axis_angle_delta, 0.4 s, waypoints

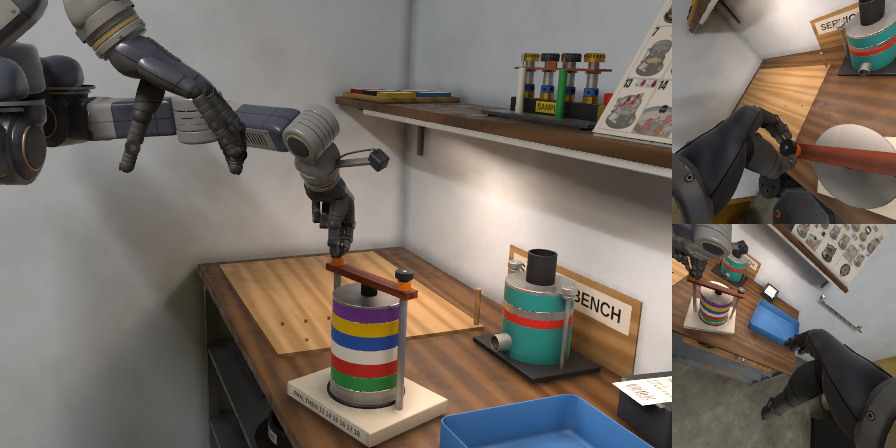R 339 -432 474, 0 0 -100, 100 0 0, 96, tips 15 -12 123, 21 106 124, 4 106 125, -13 107 122, -28 104 102. L 582 -82 271, -1 1 -100, -44 -90 0, 24, tips 15 -27 125, 24 -66 126, 6 -67 125, -10 -40 66, -22 -40 59. Base. Camera 379 -1206 589, 17 96 -24, 99 -17 2

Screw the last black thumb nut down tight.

right position: 0.0 0.0 0.0; rotation: -0.99 0.09 0.14 0.1; thumb: 0.0 0.0 0.0
left position: 0.0 0.0 -0.1; rotation: -0.01 -0.01 -1.00 18.2; gripper: 0.6; thumb: 0.2 -2.9 -1.1; index: -0.2 1.2 -0.5; middle: -0.1 1.3 -0.6; ring: 0.0 0.0 -0.3; little: 0.1 0.0 -0.3
base: 0.0 0.0 0.0
